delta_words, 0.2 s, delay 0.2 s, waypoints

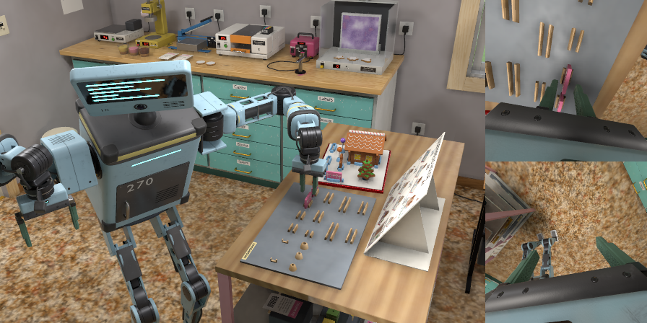R -524 751 1008, 0 100 0, -83 0 -56, 110. L 195 938 1462, 0 100 1, -91 0 42, 32. Base. Camera 1012, -2 49 87, 100 4 0

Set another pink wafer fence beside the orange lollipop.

R right 0 L left 1 down 27 away 1 tipaway 0 B500500500
